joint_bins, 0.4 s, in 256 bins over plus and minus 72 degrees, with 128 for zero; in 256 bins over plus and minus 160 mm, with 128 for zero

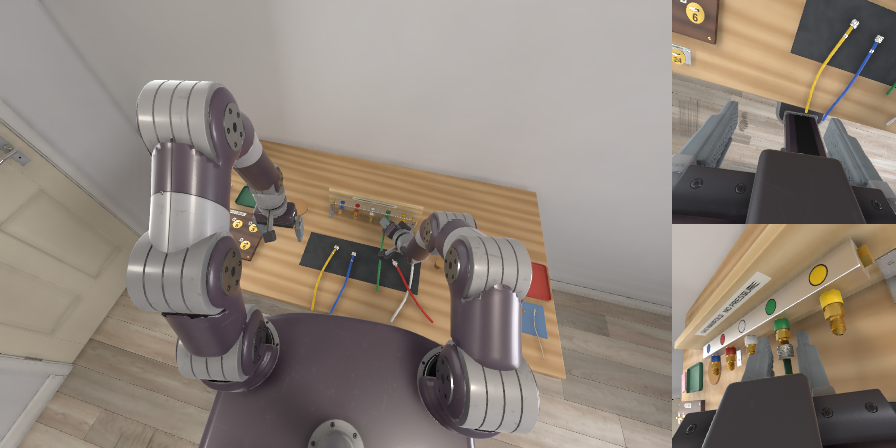R joints -3 65 54 49 -25 -45 54, 589 -95 81, 76 34 -55, -10 -78 -61, 28. L joints 6 18 27 113 0 22 -6, 379 220 281, 0 0 -100, 0 -100 0, 94. Torso joints 929. Camera 12 11 941, 54 8 -84, 15 -99 0

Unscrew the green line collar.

140 158 113 112 101 96 173 76 128 128 128 128 128 128 128 255 128
